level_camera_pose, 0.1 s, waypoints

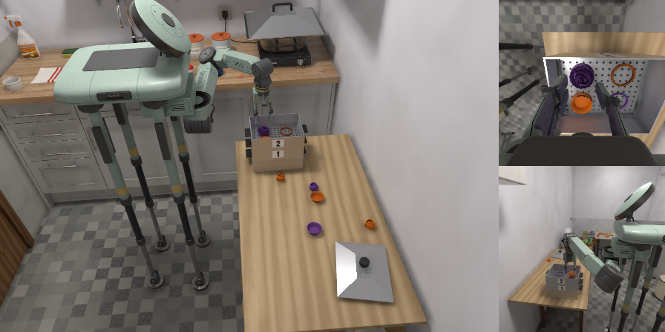R 20 979 1434, 0 100 3, 100 0 6, 48. Base. Camera 1311, -3 66 75, 100 4 0
R505745609500600503600500506048 B500500500

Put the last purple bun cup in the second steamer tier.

R505740608500600500600500506048 B500501500
